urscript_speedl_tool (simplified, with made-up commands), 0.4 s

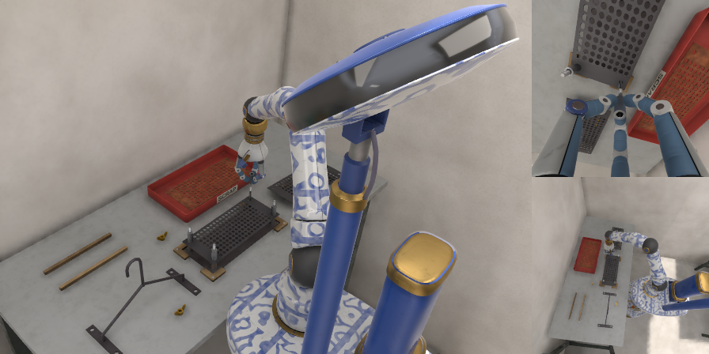R 22 992 1264, 0 100 0, -65 0 76, 11, tips 0 -14 146, 11 7 146, -12 7 145. Base. Camera 1130, 4 61 79, 100 -7 0

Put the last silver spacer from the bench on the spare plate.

speedl(in_tool([0.000, 0.001, 0.035, 0.00, 0.00, 0.00]), a=5)
rq_move(255)
set_thumb([0.000, 0.000, 0.000])
set_index([0.000, 0.000, 0.000])
set_middle([0.000, 0.000, 0.000])
set_base([0.000, 0.000, 0.000])
